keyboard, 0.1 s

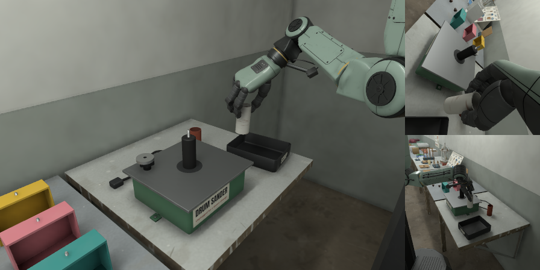R 126 292 784, -18 93 33, -89 -1 -46, 34, tips 19 26 148, 31 81 150, 8 80 149, -13 52 68. Base. Camera 404, 0 43 90, 100 0 0

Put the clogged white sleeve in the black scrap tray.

> d14 f13 w12 e3 x15
